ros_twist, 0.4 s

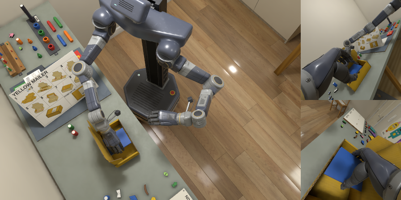R 601 177 963, 1 1 -100, 45 89 1, 96, tips 14 -15 122, 21 103 125, 4 106 124, -12 102 122, -28 99 105. L 404 322 1113, 25 -52 -82, -34 74 -57, 49, tips 14 -15 124, 21 -79 125, 4 -79 125, -13 -79 122, -27 -82 110. Base. Camera 691 539 2372, -27 -22 -94, -52 85 -5

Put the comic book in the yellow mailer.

right_twist: {linear: {x: 0.001, y: 0.000, z: -0.112}, angular: {x: 0.00, y: 0.00, z: 0.00}}
right_gripper: {position: 0.089}
right_thumb: {thumb_x: 0.000, thumb_y: 0.000, thumb_z: 0.000}
right_index: {index_x: 0.000, index_y: 0.000, index_z: 0.000}
right_middle: {middle_x: 0.000, middle_y: 0.000, middle_z: 0.000}
right_ring: {ring_x: 0.000, ring_y: 0.000, ring_z: 0.000}
right_little: {little_x: 0.000, little_y: 0.000, little_z: 0.000}
left_twist: {linear: {x: 0.000, y: 0.000, z: 0.000}, angular: {x: 0.00, y: 0.00, z: 0.00}}
left_gripper: {position: 0.050}
left_thumb: {thumb_x: 0.000, thumb_y: 0.000, thumb_z: 0.000}
left_index: {index_x: 0.000, index_y: 0.000, index_z: 0.000}
left_middle: {middle_x: 0.000, middle_y: 0.000, middle_z: 0.000}
left_ring: {ring_x: 0.000, ring_y: 0.000, ring_z: 0.000}
left_little: {little_x: 0.000, little_y: 0.000, little_z: 0.000}
cmd_vel: {linear: {x: 0.000, y: 0.000}, angular: {z: 0.000}}
